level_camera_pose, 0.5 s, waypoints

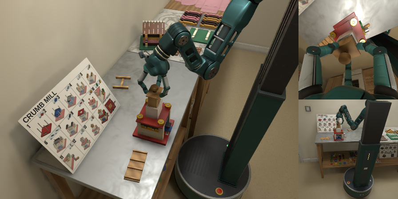R 22 596 683, -4 100 -5, 98 4 19, 54, tips 0 -36 152, 29 17 152, -32 18 152. Base. Camera 1700, 0 69 72, 100 0 0
R506649421496600495598504519054t500500500i500500500m500500500 B500500500

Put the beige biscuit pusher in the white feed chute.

R506655421496600495598504519039t499513496i494492497m514485494
